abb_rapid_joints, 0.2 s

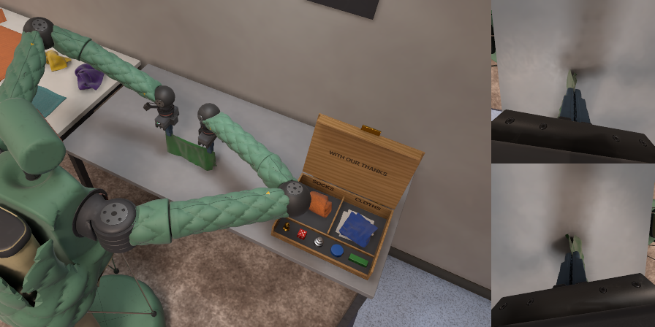R joints 89 57 -93 121 -93 87 -23, 654 -245 923, 0 0 -100, -100 5 0, 2. L joints 111 22 -118 112 -79 65 -10, 662 -40 924, 0 0 -100, 100 -5 0, 2. Torso joints 623. Base. Camera -353 -814 2258, 58 23 -78, 42 -91 4
T_ROB_R: MoveAbsJ [89.4,57.1,-93.4,121.4,-92.7,86.5,-22.5], vmax, fine, tool0;
T_ROB_R: g_MoveTo 1.9;
T_ROB_L: MoveAbsJ [110.9,21.7,-117.6,111.8,-78.6,65.0,-9.7], vmax, fine, tool0;
T_ROB_L: g_MoveTo 1.9;
Set_torso [623.1];
Set_base [0.0,0.0,0.0];

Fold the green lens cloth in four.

T_ROB_R: MoveAbsJ [90.9,57.8,-94.3,123.3,-91.7,86.6,-21.4], vmax, fine, tool0;
T_ROB_R: g_MoveTo 0.1;
T_ROB_L: MoveAbsJ [111.6,22.1,-117.2,113.7,-78.3,65.2,-8.5], vmax, fine, tool0;
T_ROB_L: g_MoveTo 0.0;
